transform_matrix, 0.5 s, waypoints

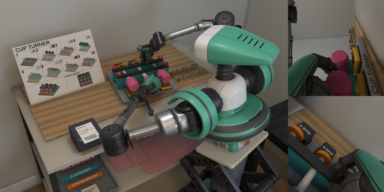R 631 -93 105, 1 -2 -100, 97 -24 2, 12, tips 19 37 122, 25 66 127, 7 64 128, -10 43 56, -22 42 51. L 483 14 92, 77 -45 -46, 32 89 -34, 49, tips 15 -14 124, 24 -78 125, 5 -79 125, -10 -43 56, -22 -42 51. Base. Camera -503 976 1064, 58 -54 -61, -68 -73 -1
right matrix: 0.235 0.972 0.014 0.631 0.972 -0.235 -0.020 -0.093 -0.016 0.018 -1.000 0.105; gripper: 0.012; thumb: 0.019 0.037 0.122; index: 0.025 0.066 0.127; middle: 0.007 0.064 0.128; ring: -0.010 0.043 0.056; little: -0.022 0.042 0.051
left matrix: -0.560 0.319 0.765 0.483 -0.113 0.885 -0.451 0.014 -0.821 -0.339 -0.459 0.092; gripper: 0.049; thumb: 0.015 -0.014 0.124; index: 0.024 -0.078 0.125; middle: 0.005 -0.079 0.125; ring: -0.010 -0.043 0.056; little: -0.022 -0.042 0.051
base: 0.000 0.000 0.000

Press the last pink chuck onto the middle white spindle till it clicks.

right matrix: 0.234 0.972 0.013 0.631 0.972 -0.233 -0.019 -0.093 -0.015 0.017 -1.000 0.105; gripper: 0.000; thumb: 0.024 0.083 0.088; index: 0.019 0.032 0.111; middle: 0.004 0.036 0.113; ring: -0.011 0.043 0.056; little: -0.021 0.041 0.052
left matrix: -0.559 0.311 0.769 0.494 -0.118 0.888 -0.445 0.010 -0.821 -0.339 -0.459 0.093; gripper: 0.035; thumb: 0.021 -0.069 0.101; index: 0.021 -0.048 0.117; middle: 0.005 -0.050 0.115; ring: -0.011 -0.042 0.056; little: -0.021 -0.042 0.051
